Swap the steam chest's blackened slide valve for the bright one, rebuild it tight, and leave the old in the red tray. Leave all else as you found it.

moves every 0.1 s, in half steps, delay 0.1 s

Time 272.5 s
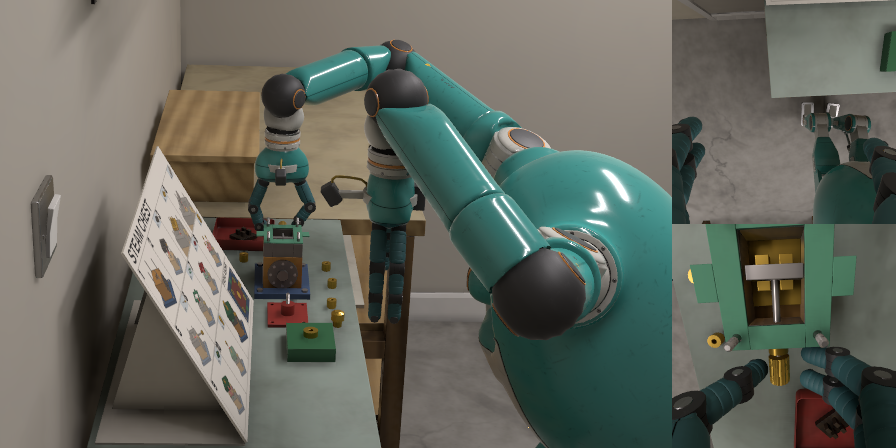C522 R481676696500600499400500493026t500478646i512521647m488521647e531618753 L521642562500600500503500600126t500575645i512426647m488426647e556618506

R510458499
R554480502t500510498
R562518504t500505499
R532542504t500501500
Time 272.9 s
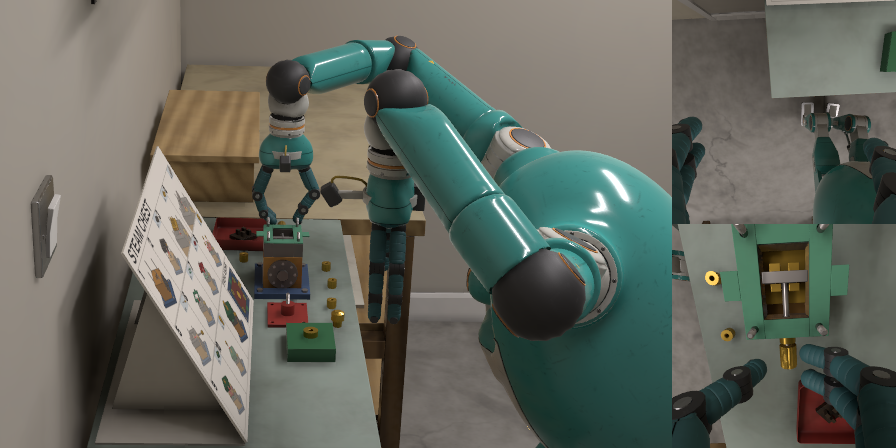C522 R487671696499600500400499493026t500478645i512521647m488521647e533617753 L521642562500600500503500600126t500575645i512426647m488426647e556618506

R491542500
R449524497t500499500i500491499m500499500e468506476
R438484496
R467458498i500498500
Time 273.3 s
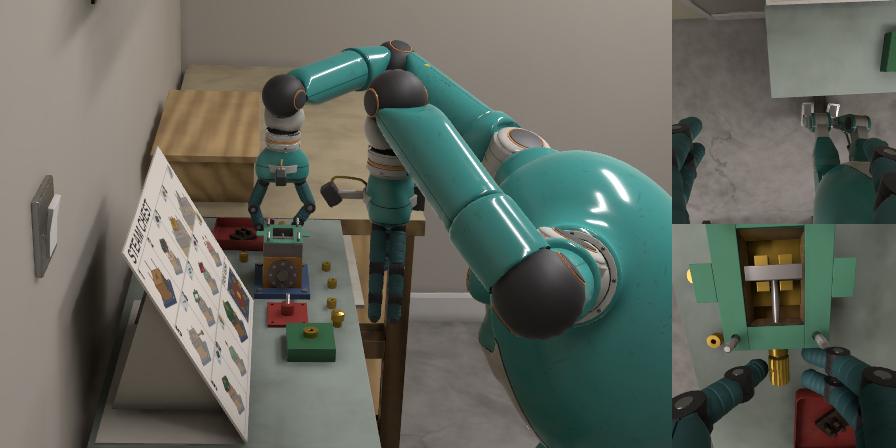C522 R481676696500600500400499494027t500478646i512521647m488521647e531619753 L521642562500600500503500600126t500575645i512426647m488426647e556618506

R509458500
R551480503t500509498i500501500
R562516504
R535542503t500501500
